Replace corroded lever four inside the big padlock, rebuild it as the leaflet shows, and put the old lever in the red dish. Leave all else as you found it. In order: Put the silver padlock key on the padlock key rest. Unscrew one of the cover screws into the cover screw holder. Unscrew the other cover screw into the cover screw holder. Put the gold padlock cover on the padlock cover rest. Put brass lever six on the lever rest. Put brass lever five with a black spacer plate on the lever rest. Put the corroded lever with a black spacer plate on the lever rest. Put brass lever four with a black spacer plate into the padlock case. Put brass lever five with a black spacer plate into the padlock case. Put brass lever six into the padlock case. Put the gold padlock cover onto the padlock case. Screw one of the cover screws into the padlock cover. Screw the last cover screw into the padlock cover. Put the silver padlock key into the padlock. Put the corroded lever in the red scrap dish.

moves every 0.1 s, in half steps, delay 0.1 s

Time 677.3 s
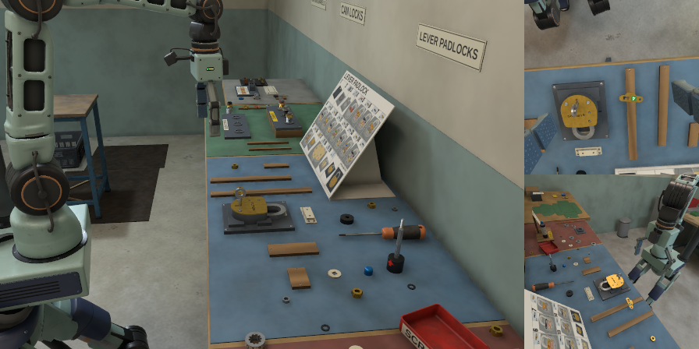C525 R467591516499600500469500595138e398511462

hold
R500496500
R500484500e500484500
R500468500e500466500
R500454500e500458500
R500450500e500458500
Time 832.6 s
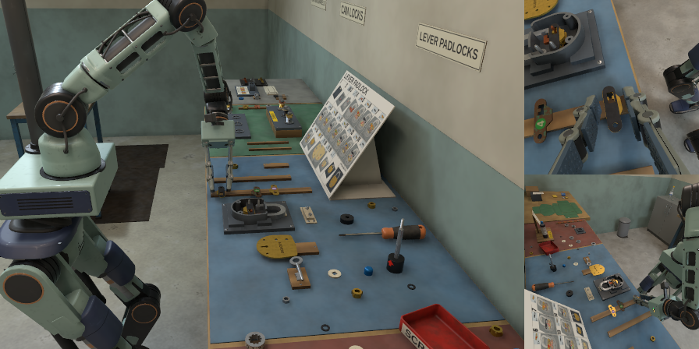C525 R471638530508570430401499487032e453521524

hold
hold
hold
hold
R500492500501500501496
R500478500
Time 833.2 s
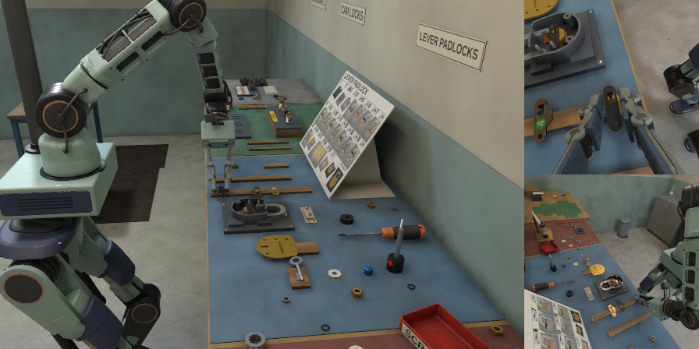C525 R471638530508571430401499487022e452520524

R504462493500500500500
R510448485
R522454468
R538474444500498500500
R549492427e501488455
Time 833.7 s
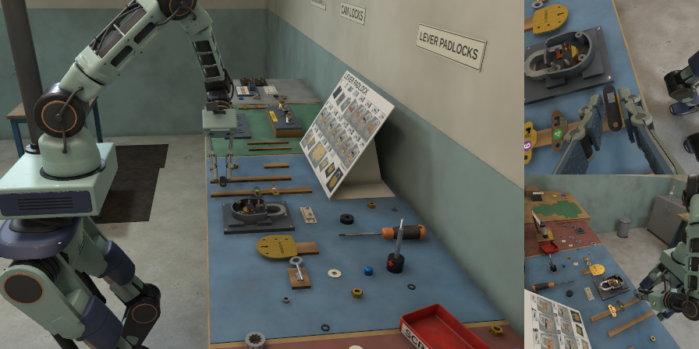C525 R475628525508571430401499487022e447512516

R554498420499496499500e504494452
R556502420499496499500
R552500424499496499500
R543502438
R530510454500498500500
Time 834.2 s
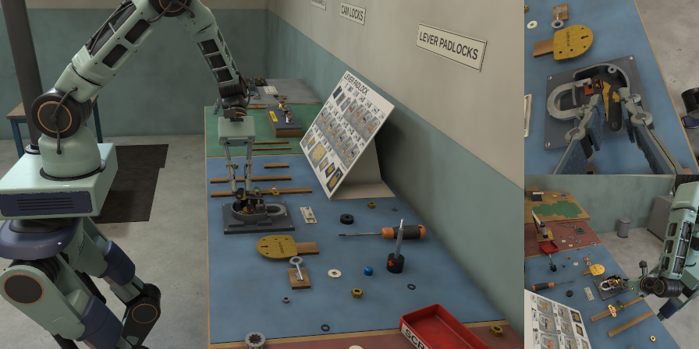C525 R489627503510571430401499484022e448511505

R517512475500498500500
hold
hold
R500498500
hold
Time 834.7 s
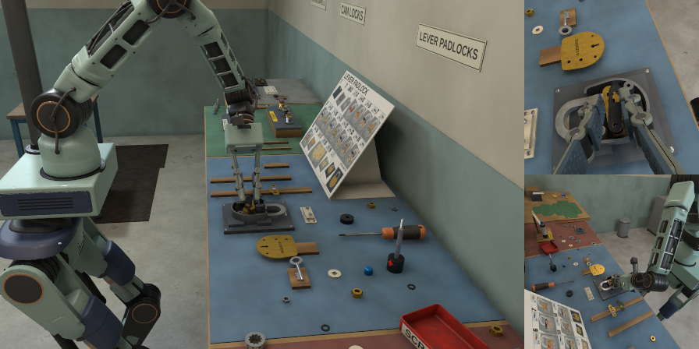C525 R492629499511571430401499483022e449512504

R500500500
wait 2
R499498501
R496486507
R490474515
R474480534
R461492552
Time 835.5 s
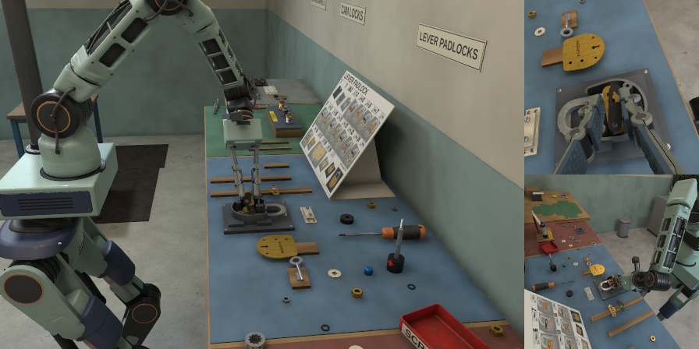C525 R490626501511571430401499483022e446509505

R451498567
R447500574499502501500e504508535
R445502576e505512537
R448506570500502500500e505512540
R458520555500502500500
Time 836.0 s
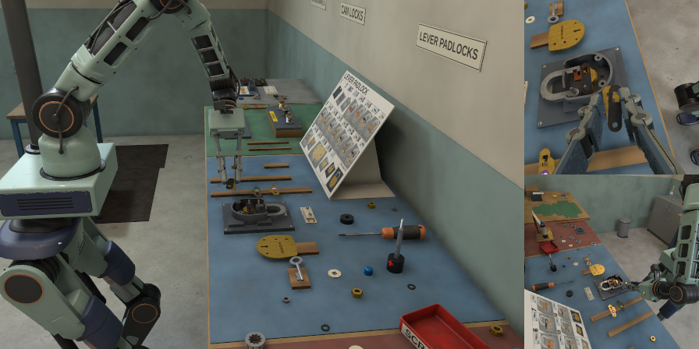C525 R475626522511570430401499484022e446511515

R474538536
R488552520
R497552506
R500540500
R500524500
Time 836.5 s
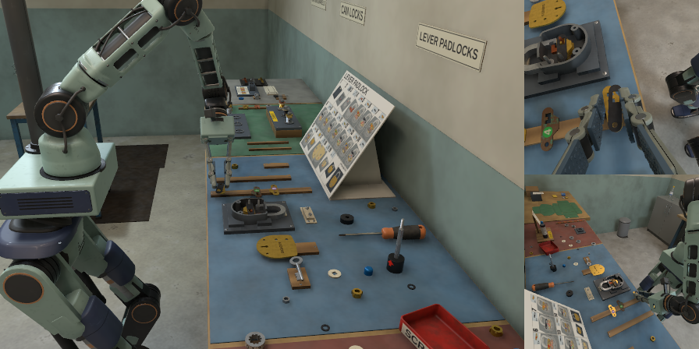C525 R472636527510570429401499485022e452519522

hold
R500502500
hold
hold
R500502500500500500510
hold
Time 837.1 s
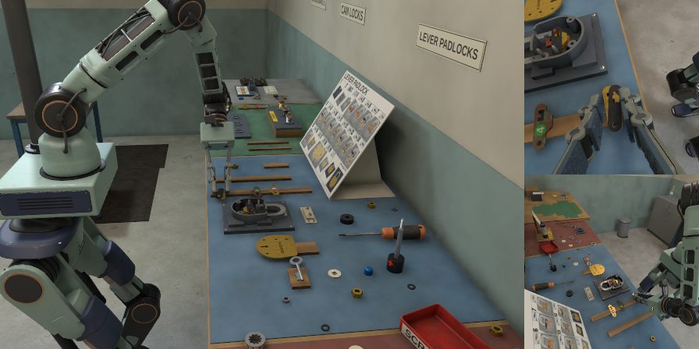C525 R472638527510570429401499485022e452520523

hold
hold
R500498500
R500492500
R501490499
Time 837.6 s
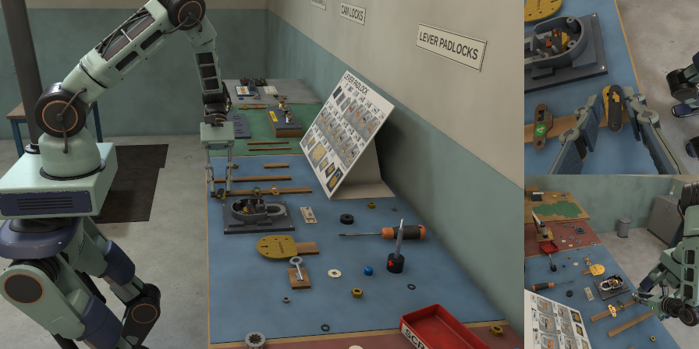C525 R472638527510570429401499485032e452519523

hold
R500498500
hold
hold
R501500507501512504490
R503500514500524508500
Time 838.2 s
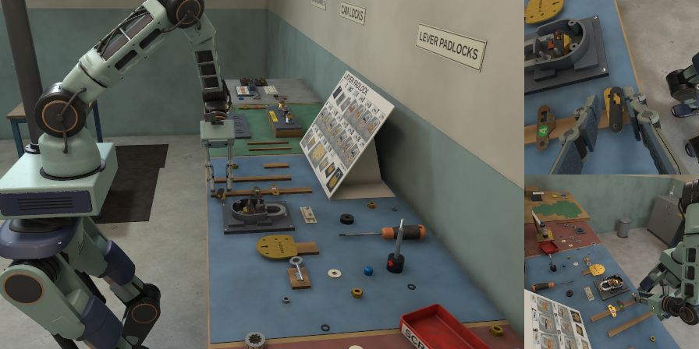C525 R472637527509570429401498486032e452520522

R505502517500528508500
R504504516500524508500
R500506508500514506500
R500510503
hold
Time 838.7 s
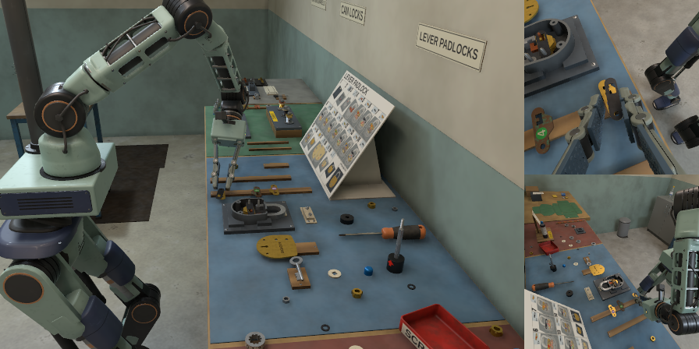C525 R472638531490570429401492505022e457525523

hold
R500502500500500497500
hold
hold
hold
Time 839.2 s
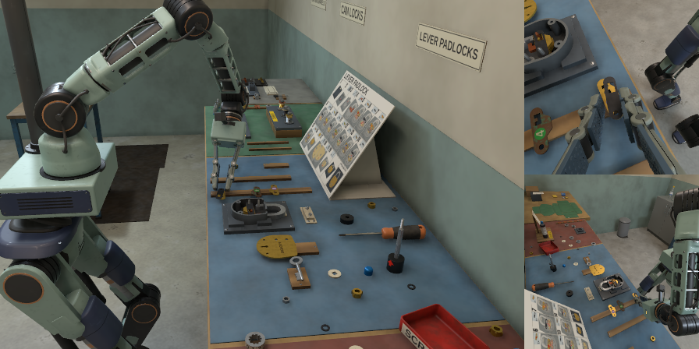C525 R472638531491570429400493506022e456525523

R500502500501500501500
hold
hold
R500502500500500500491
hold
R500502500
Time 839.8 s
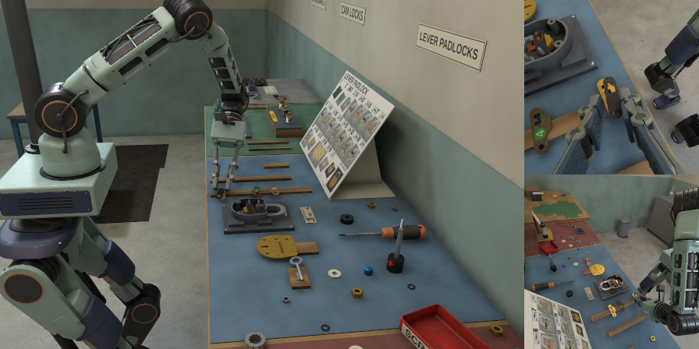C525 R472638531491570429400493506017e456525523

hold
R500498500
R500494500
R504490501
R513490502
